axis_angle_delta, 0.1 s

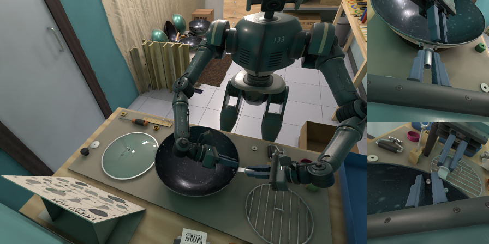R 561 2 99, -22 92 -33, 78 37 51, 14. L 580 68 105, 0 -90 -43, -100 1 -1, 14. Base. Camera 1004 55 748, -63 -35 -69, -40 91 -10

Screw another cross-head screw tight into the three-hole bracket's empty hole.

right position: -0.2 0.1 -0.1; rotation: 0.10 -0.88 0.46 24.7
left position: 0.0 0.0 0.0; rotation: -0.62 0.50 0.60 0.6; gripper: 0.0
base: 0.0 0.0 0.0
